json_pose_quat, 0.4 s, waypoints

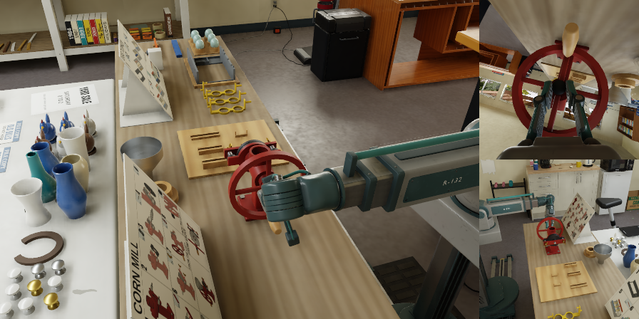R 504 -202 131, -29 -74 -61, 95 -14 -29, 24. Base. Camera 860 478 771, -30 -76 -58, -93 38 -1
{"arm": {"position": [0.504, -0.202, 0.131], "rotation": [0.176, 0.635, 0.633, -0.408], "gripper": 0.024}, "base": [0.000, 0.000, 0.000]}

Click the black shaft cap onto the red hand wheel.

{"arm": {"position": [0.505, -0.197, 0.133], "rotation": [0.181, 0.635, 0.631, -0.408], "gripper": 0.000}, "base": [0.000, 0.000, -0.001]}
